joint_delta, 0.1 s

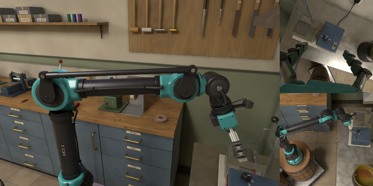R joints 26 1 88 -5 64 -168, 749 -329 270, 35 -26 -90, -60 -80 0, 116. Camera 219 -643 693, 40 83 -38, 90 -44 -1

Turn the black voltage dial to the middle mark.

done
